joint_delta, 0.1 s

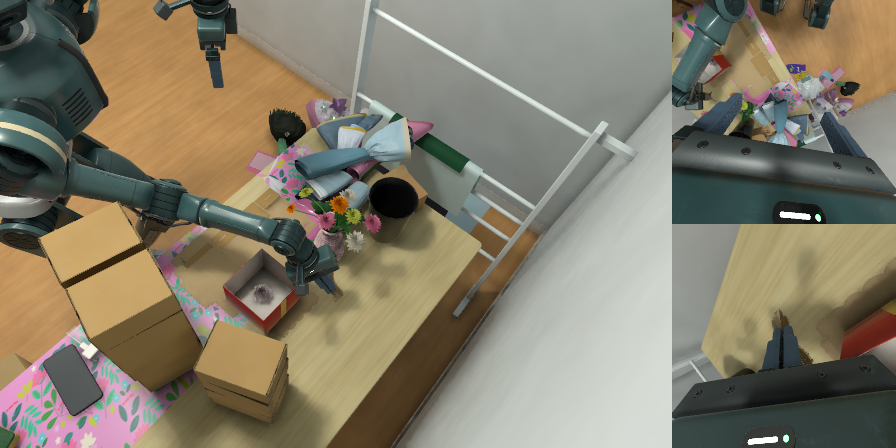R joints 44 -11 36 68 151 71 54, 638 -351 83, 46 -19 -87, -88 -18 -43, 2. L joints 129 11 -98 79 -53 97 -112, 416 -4 463, 0 0 -100, 0 100 0, 110. Torso joints 356. Camera 521 -829 1197, 11 50 -86, 99 -9 8

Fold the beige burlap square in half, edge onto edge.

R498470515522456495593499
